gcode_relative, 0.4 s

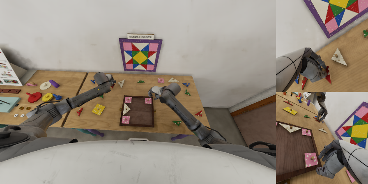R 516 -112 874, 0 0 -100, 67 74 0, 27, tips 15 29 134, 26 73 135, 7 72 135, -11 43 71. L 645 267 871, 0 0 -100, -100 -8 -1, 4, tips 17 -40 134, 26 -62 136, 7 -58 135, -11 -44 65. Base. Head 2 57. Camera 125 4 1557, 54 2 -84, 4 -100 0

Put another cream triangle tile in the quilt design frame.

T1 G91 G1 X4.1 Y-54.4 Z-1.3 A0.0 B-0.1 C0.5 S27.3
T2 G91 G1 X-53.4 Y-36.8 Z4.1 A-0.1 B0.2 C-15.1 S0.0
T2 M100 (thumb) 0.0 -1.0 0.0
T2 M100 (index) 0.0 1.0 0.0
T2 M100 (middle) 0.2 1.2 -0.1
T2 M100 (ring) 0.0 -0.9 -1.6
